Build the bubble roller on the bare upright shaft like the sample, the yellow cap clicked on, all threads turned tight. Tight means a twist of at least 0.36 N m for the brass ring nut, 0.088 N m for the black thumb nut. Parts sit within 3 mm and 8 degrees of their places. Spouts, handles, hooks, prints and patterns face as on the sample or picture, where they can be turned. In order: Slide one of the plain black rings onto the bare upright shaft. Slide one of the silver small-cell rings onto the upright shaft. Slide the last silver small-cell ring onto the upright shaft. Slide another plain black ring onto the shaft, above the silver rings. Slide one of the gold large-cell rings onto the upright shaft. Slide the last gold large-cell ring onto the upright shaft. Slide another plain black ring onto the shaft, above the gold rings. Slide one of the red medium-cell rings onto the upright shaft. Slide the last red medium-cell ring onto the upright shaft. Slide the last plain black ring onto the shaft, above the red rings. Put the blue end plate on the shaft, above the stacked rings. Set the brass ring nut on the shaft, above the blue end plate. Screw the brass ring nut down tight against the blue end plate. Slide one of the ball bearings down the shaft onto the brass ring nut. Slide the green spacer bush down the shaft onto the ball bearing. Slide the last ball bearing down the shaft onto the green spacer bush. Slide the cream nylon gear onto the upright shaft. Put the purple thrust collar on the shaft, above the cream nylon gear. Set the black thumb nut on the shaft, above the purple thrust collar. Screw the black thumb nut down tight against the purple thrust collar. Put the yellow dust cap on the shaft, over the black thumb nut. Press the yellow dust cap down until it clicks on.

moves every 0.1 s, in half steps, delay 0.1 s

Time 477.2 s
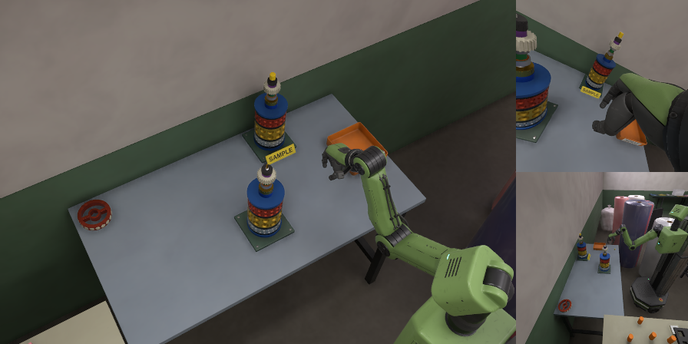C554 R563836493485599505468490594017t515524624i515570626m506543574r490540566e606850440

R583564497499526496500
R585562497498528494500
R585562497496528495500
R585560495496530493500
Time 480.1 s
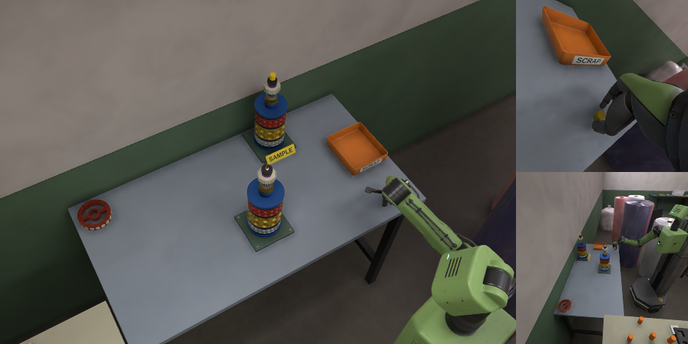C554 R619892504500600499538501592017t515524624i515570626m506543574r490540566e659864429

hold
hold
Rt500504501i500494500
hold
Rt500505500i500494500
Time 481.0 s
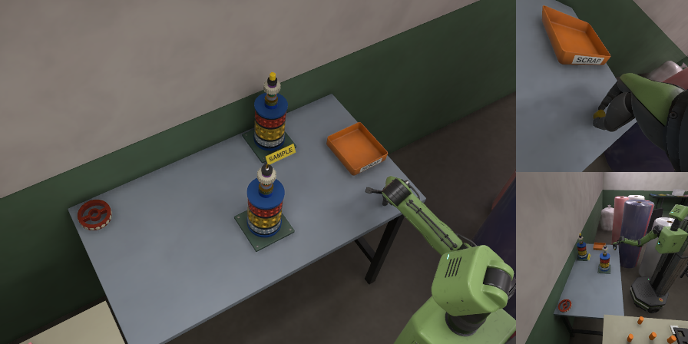C554 R619892503500600500538500592007t515530625i516562626m506543574r490540566e660864429

Rt501512496i502487495m500500497r500500497
Rt502517495i503484494
Rm500500497r500500497
R500492500500502500500t501517495i502485495m500500497r500500497
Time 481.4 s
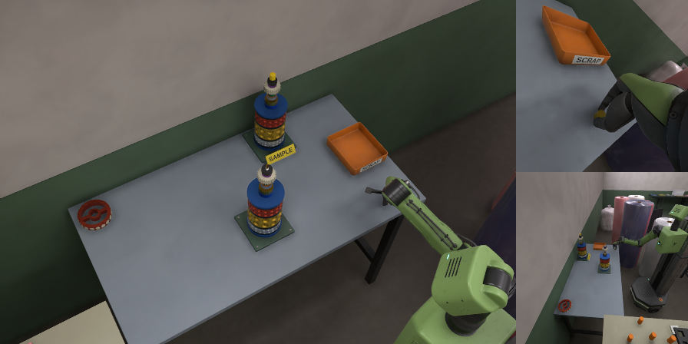C554 R619892503500600500538500592005t515531624i516559625m507543571r490540563e660864429

R498476501500504500500t501514496i502487496m500500497
R498454501500506500500t501509497i501492497m500500497r500500497
R498430501501508497500t501507498i501493498m500500497
R483418499501498497500m500500497r500501498
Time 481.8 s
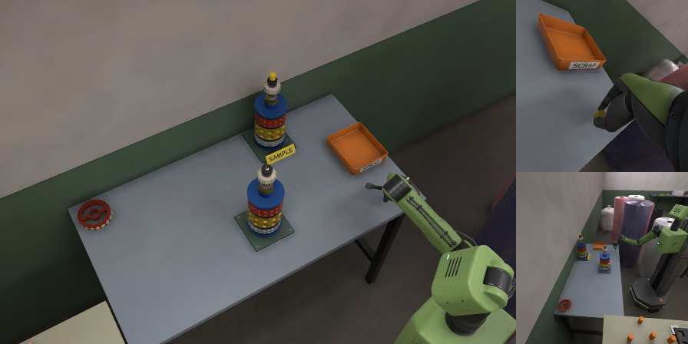C554 R619885503500600500542500591006t515531624i516560626m507543568r490541559e659863431

R460416501501480496500
R441420501499468496500m500501498r500501499
R426426500500464500500
R418432500501462502500
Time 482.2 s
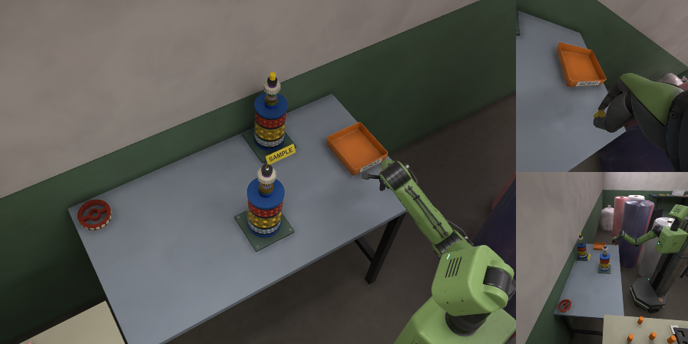C554 R609867503502600500527499596006t515531624i516561626m507544565r490542558e650860438

R416436501499464503500
R412440502499466504500
R410440501499466504500
R411440500501464504500
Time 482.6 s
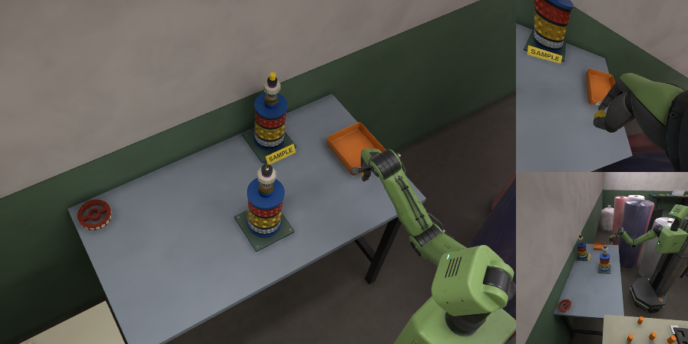C554 R591853504500600500500500600007t515531624i516561626m507545564r490542558e633856443

R413440498501466504500
R412440496501468504500
R411438494501468502500
R412438489501468502500
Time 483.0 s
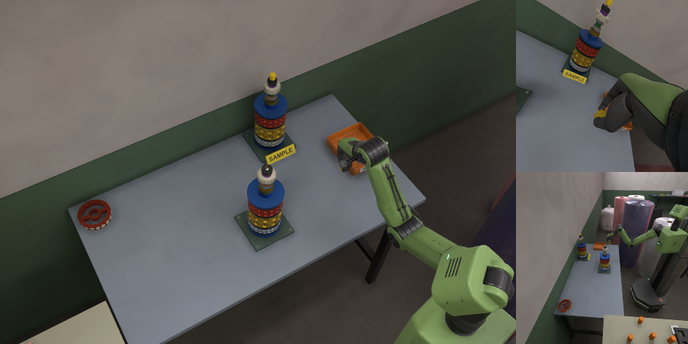C554 R571839503497600500474499597007t515531624i516561626m507545564r490542558e615848446

R415438486501470502500
R416434484501470502500
R418434481500472500500
R418434477500472500500
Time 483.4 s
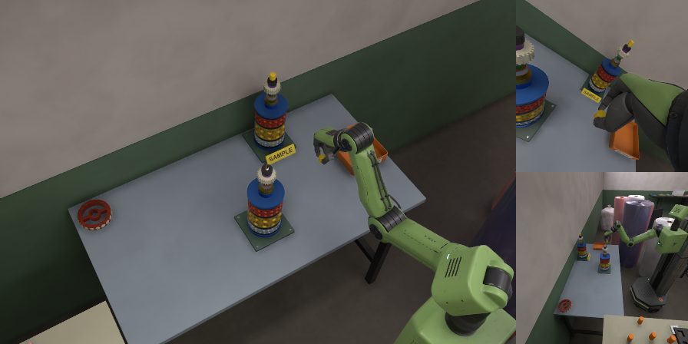C554 R553825501497600500452499588007t515531624i516561626m507545564r490542558e599836447

R420436474500474500500
R418436470500474500500
R419440466502474499500
R415446461502474499500
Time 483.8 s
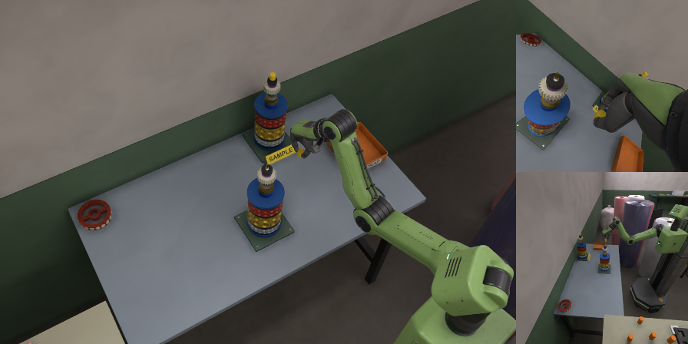C554 R535811495498600499435500576007t515531624i516561626m507545564r490542558e586821445

R414456457501476497500
R421470459501478497500
R438486466501484497500t501509498i501490497r500501499
R461496477500490500500t501511497i501489496m500500499
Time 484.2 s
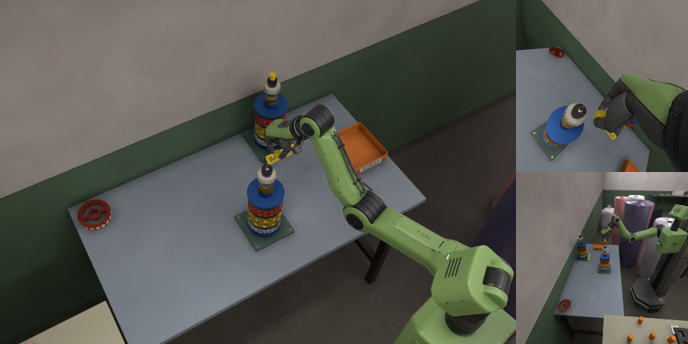C554 R518803486501600499423501563006t515531624i516561626m507545564r490542558e576807440

R479498488t501508498i501492497
R492500494500498500500i501492498
Rm500500501
hold
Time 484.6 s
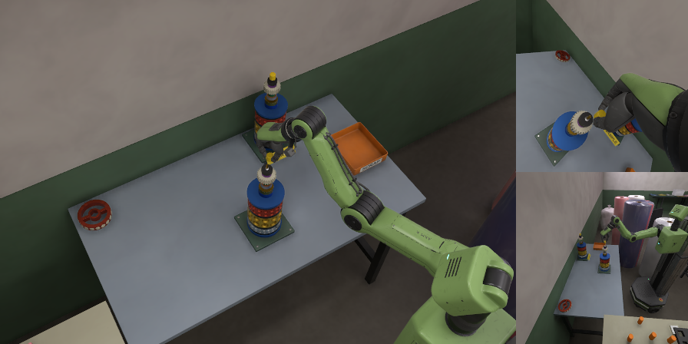C554 R514803484501600499420501561006t516531624i515560626m507545563r490543557e573804438

hold
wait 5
R499500498
R497500492501498502500
R494502489
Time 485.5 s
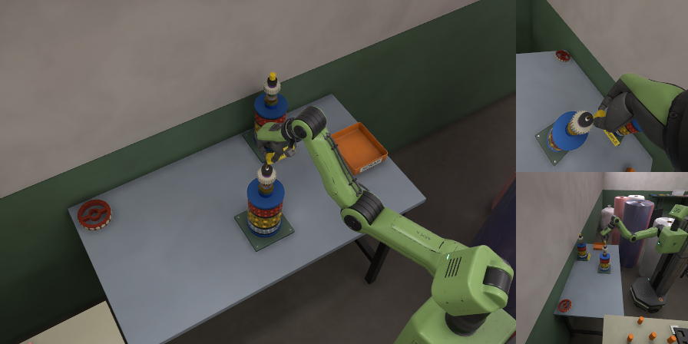C554 R514803484501600499421501561006t516531624i515560626m507544564r490543557e573804438

R492502490500498500500
R493504492500498500500
R496506495501498502500
R499510496
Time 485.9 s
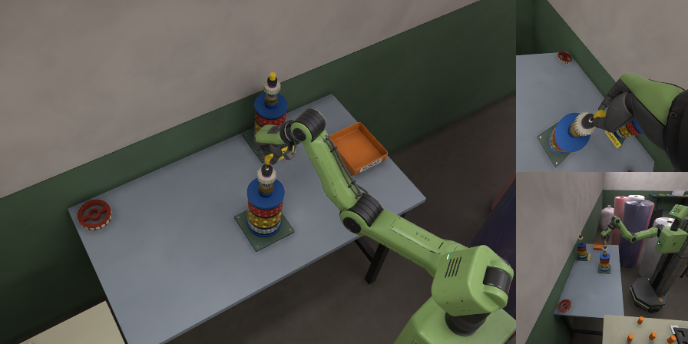C554 R512803482500600500419500559006t516531624i515560626m507544564r490543557e573806437

R499512496
R497510499
R499510498
R500512500501500502500
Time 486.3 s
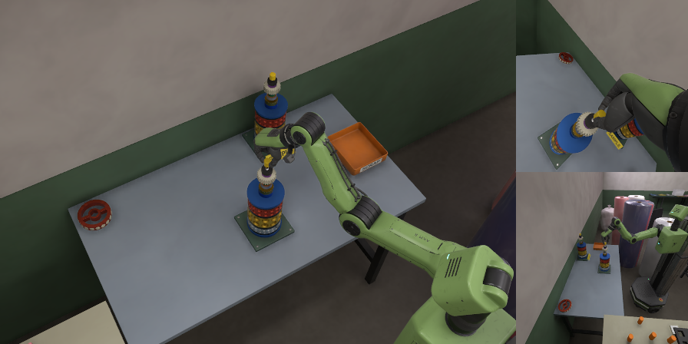C554 R512805481499600500419500559006t516531624i515560626m507544564r490543557e573808436

R500512500
R500514500t500508498i501491497
R500510500t500507498
Ri501492497
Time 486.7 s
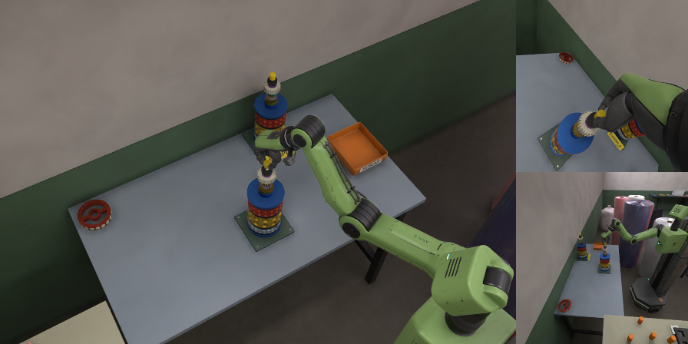C554 R512808481498600500419499559006t516531624i515560626m507544564r490543557e573811436

hold
R502500499
hold
hold
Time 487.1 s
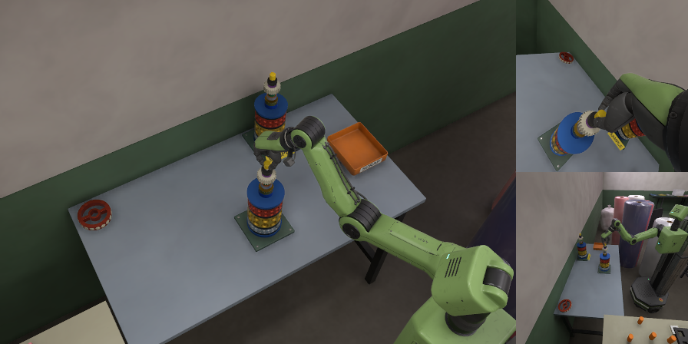C554 R512809481498600500419499559006t515531624i516560625m507545564r490543557e573811436

Rt501504499i501495499
Rt500501500i500499500
Rt500498500i500501500
Rt500497500i500502500
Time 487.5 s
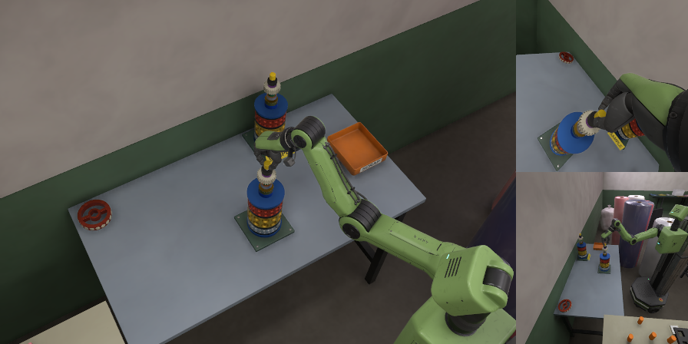C554 R512809481498600500419499559007t515531624i515561626m507545564r490543557e573811436

hold
hold
Ri500502500m500500502r500499502
Rm500501504r500499505
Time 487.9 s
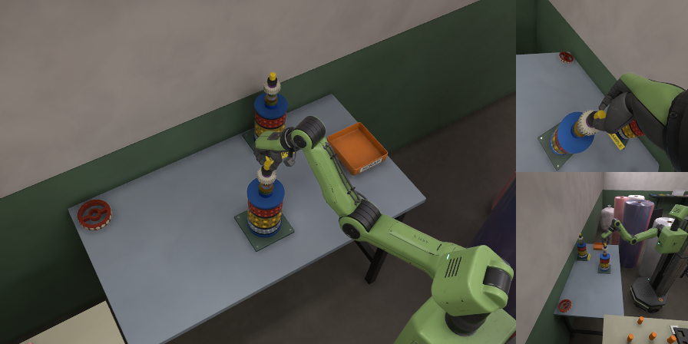C554 R512809481498600500419499559011t515528624i516563626m507545564r490543557e573811436

R501492502m499501504r500499505
R504478505501500497500m499499506r500499505
R504474505501500496500m500498504r500499504
R503484501m500500502r500499503
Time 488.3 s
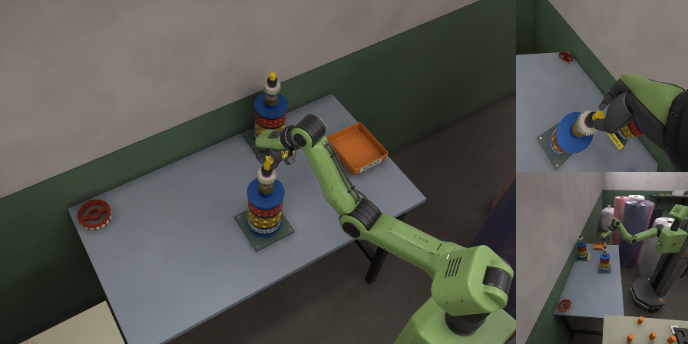C554 R513807482499600500419499559012t515528624i516565626m506545570r490541562e573809436

Rm500500502
Rm500500502r500500501
Rt500505500i500494500m500500502
Rm500500501
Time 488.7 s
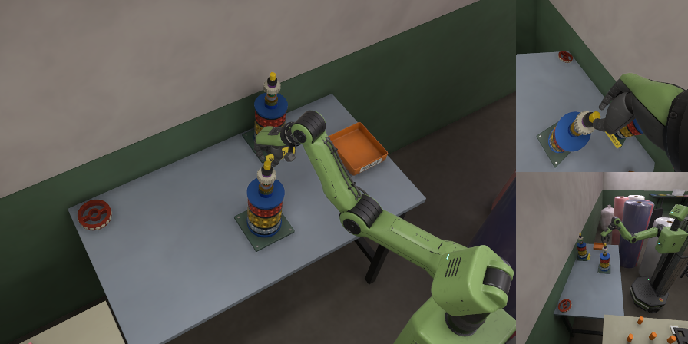C554 R513805482500600500419500559011t515528624i516565626m506544573r490540566e573807437

Ri501493499
Rt500504500i501493499
Rt500504500
Rt500504500i500496500
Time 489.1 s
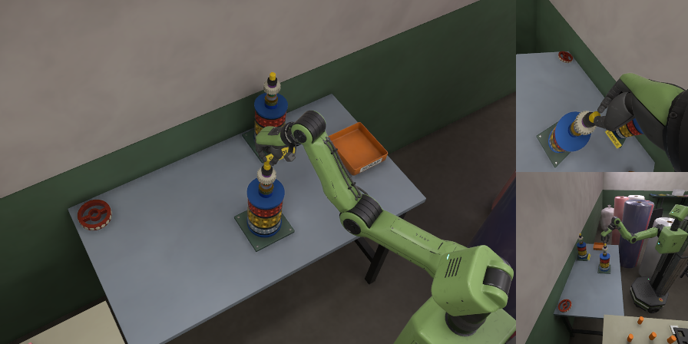C554 R513805482500600500419500559001t515534624i516556625m506544574r490540566e573807437

Rt500504500i500496500
Rt499504500
Rt499504500
Rt500505500
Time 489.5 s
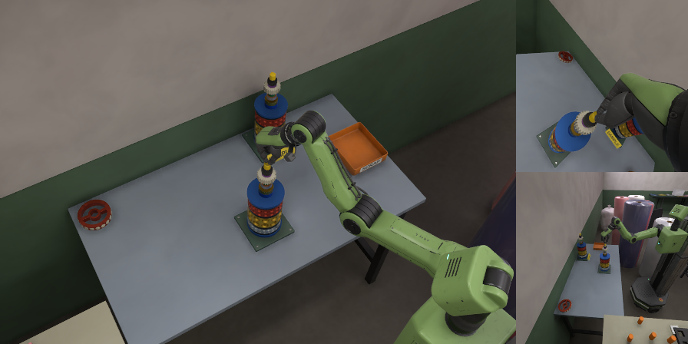C554 R513805482500600500419500559000t515539624i517552625m506544574r490540566e573807437

R500502500t501503499i501497499
R500506500t501511496i502487496m500500498r500500498
R500506500t500506498i501492498m500500497r500500497
Rt500504499i501495499m500500497r500500497
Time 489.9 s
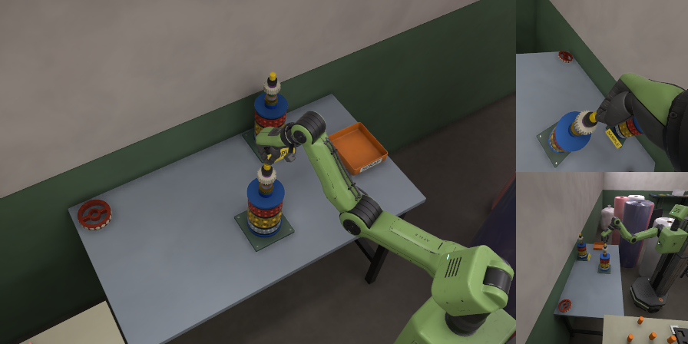C554 R513805482500600500419500559000t515541624i517551625m506544573r490541565e573808437

R500502500m500500497r500500497
Rm500500497r500501498
hold
R500504500
R501510502
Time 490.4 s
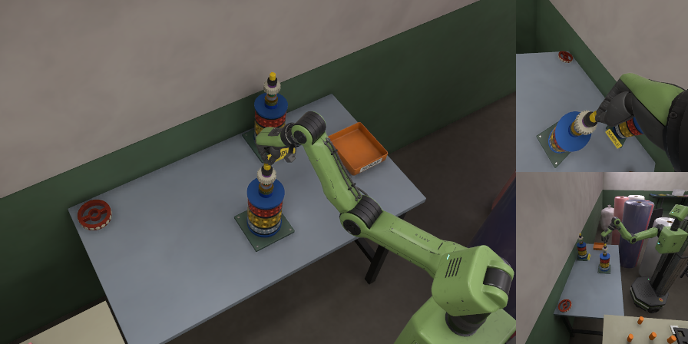C554 R513805482500600500419500559000t515540625i517551626m506544569r490541561e573808437

R501516502
R501520502i501496499
R501526502497500499500
R501532504t501513495i502487495
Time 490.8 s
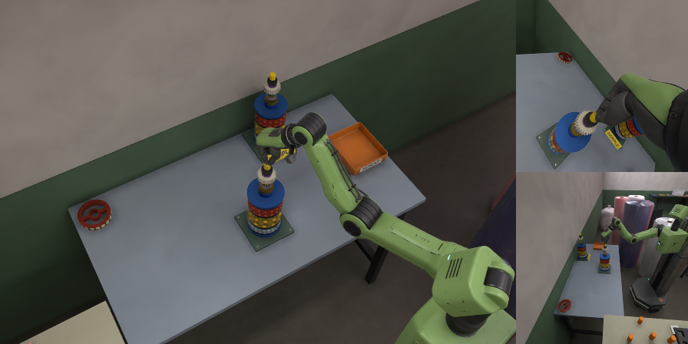C554 R513806482499600501419499559000t515540625i517551626m506544568r490541561e573809436

R499536504t503523490i504477489m500500499r500500499
R499540504t504528486i505472485m500500497r500500497
Rt504525489i505474487
R502542506t504520492i504479490m500501498r500501498
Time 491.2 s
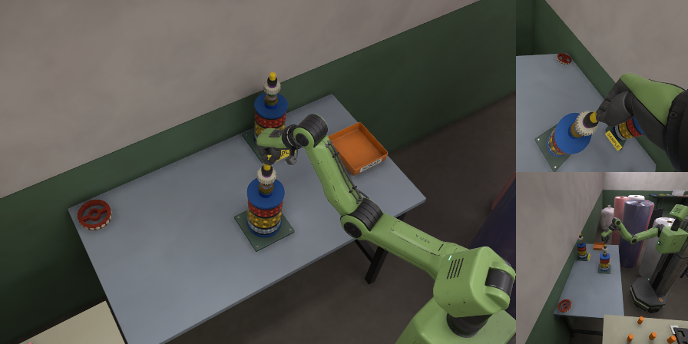C554 R513806482497600502419497559000t513542624i517550625m506544567r490541560e573810436

Rt503514495i503485494
Rt503508497i502490496m500500501r500500501
Rt502507498i501492497m500499503r500499502
R500534506m500499503r500499503
R501518504t502510497i501491497
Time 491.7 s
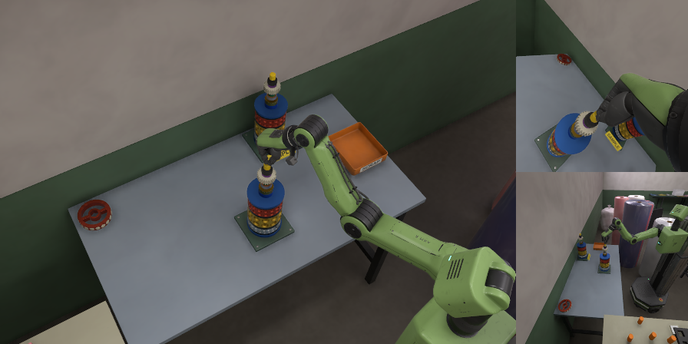C554 R513806482497600502419496559000t514541624i517551625m506544566r490542559e573811436

R505496503496502495500t502507498i501493498m500500502r500500502
R508468499500502500500t502495500i500505501m500500503r500499503
R524444496507502508500t501480501i498522501m500500505r500499504
R549440490516504518500t501475500i498528500m500500505r500499504
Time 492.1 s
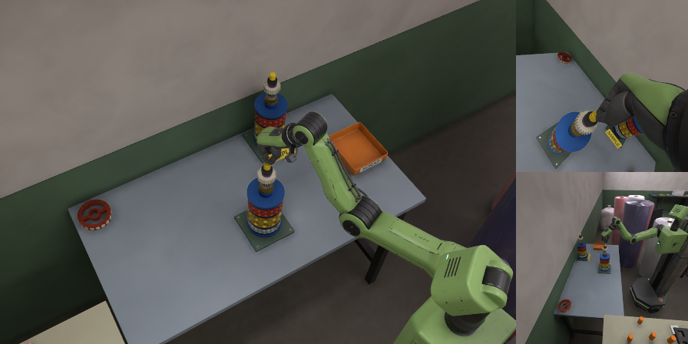C554 R513803482498600501420498560000t514539624i517551625m506543570r490541562e573808437

R566446488520504523500m500500503
R572454488522506522500
R568460488521506518500
R552470487517504513500i500501500
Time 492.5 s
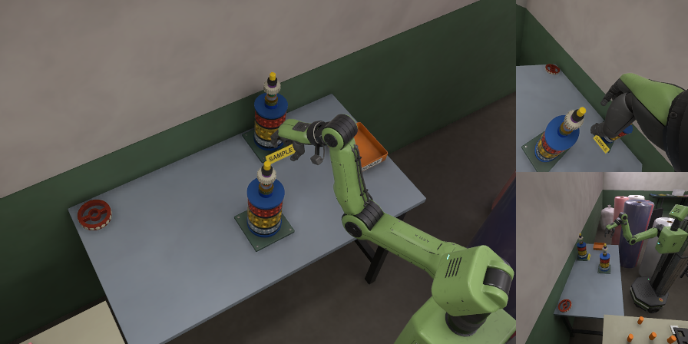C554 R526791480483597515424477561030t515516625i515578626m506543574r490540566e576815438

R535480490511504509500
R514492497
R503498501
R500500500500500500500
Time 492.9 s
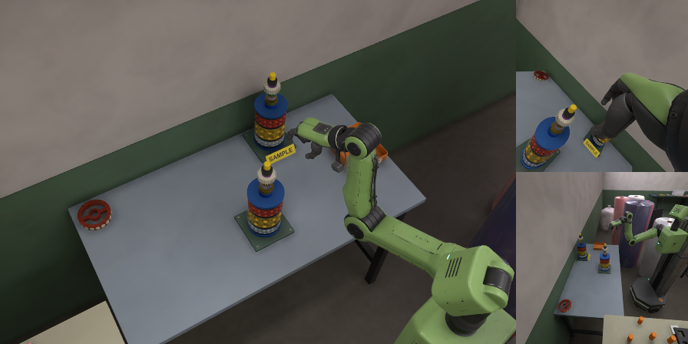C554 R534786479476594524428466560032t515514624i515579625m506543574r490540566e578818439

hold
hold
R498500501
hold
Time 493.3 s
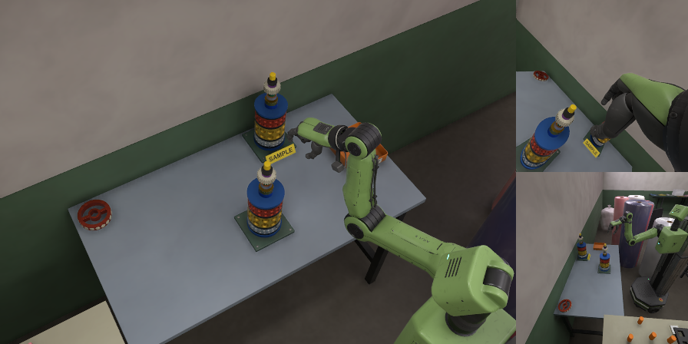C554 R534786479476594525428466560032t515514624i515579625m506543574r490540566e578818439

hold
hold
hold
hold
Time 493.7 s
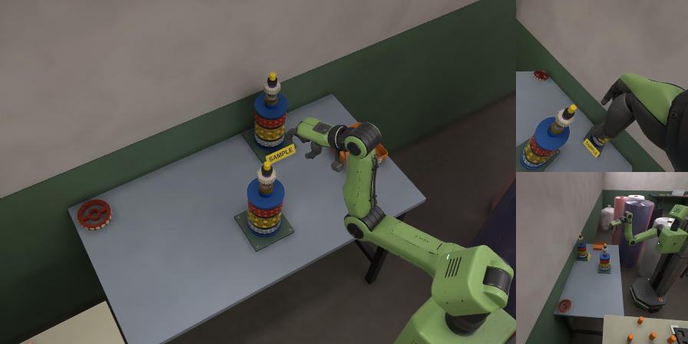C554 R533786479476594524428466560032t515514624i515579625m506543574r490540566e578818439

hold
hold
hold
hold
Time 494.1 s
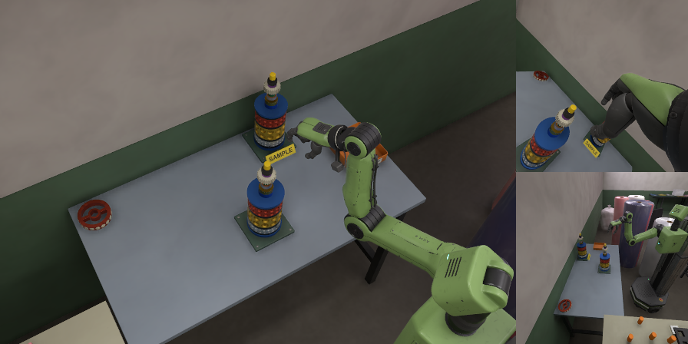C554 R533786479476594524428466560032t515514624i515579625m506543574r490540566e578818439

done
